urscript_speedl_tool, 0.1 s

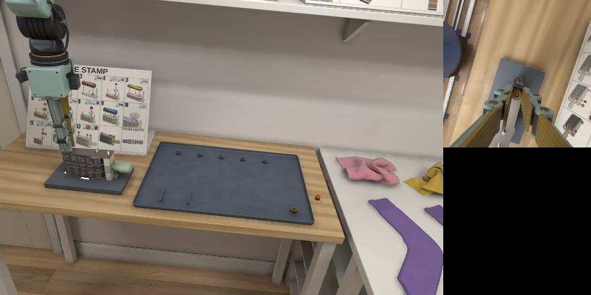R -418 515 829, 0 100 0, -12 0 99, 19. Base. Camera 644, 4 52 86, 100 -8 0

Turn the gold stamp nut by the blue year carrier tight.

speedl(in_tool([0.000, 0.000, 0.000, 0.00, 0.00, 1.41]), a=5)
rq_move(238)
set_base([0.000, 0.000, 0.00])
